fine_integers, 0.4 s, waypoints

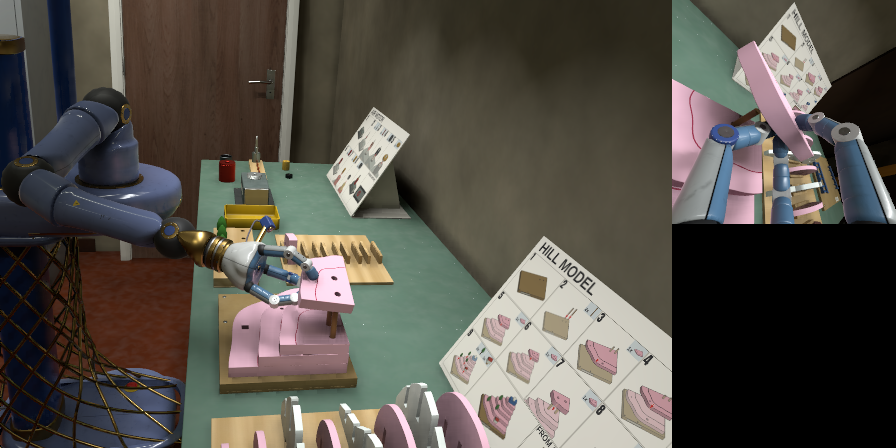R 462 -604 161, 87 -46 -15, -37 -83 42, 16, tips 0 -14 143, 20 11 146, -10 1 142. Base. Camera 294 -1454 617, 22 90 -36, 98 -20 9
46166,-60390,16140,20165,-457,15538,1551,0,-1392,14302,2035,1094,14635,-1017,116,14162,0,0,0

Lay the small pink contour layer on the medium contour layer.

46315,-60518,15557,19995,-191,15510,53,0,-900,14143,411,35,13826,-237,399,13872,17,-33,4
